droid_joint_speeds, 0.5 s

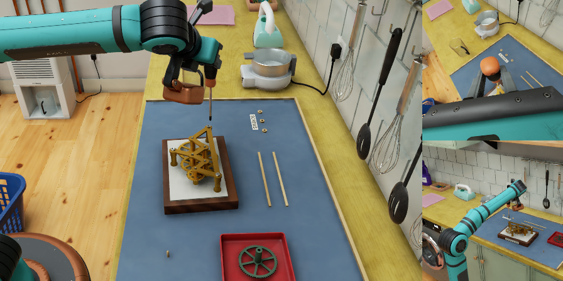R joints 2 -5 90 45 72 111, 683 131 277, 38 66 -64, 88 -48 3, 32. Camera 654 -714 694, 3 79 -61, 100 -4 1

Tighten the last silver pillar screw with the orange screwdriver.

[0.01, -0.02, 0.04, 0.00, -0.02, -0.01, 1.00]
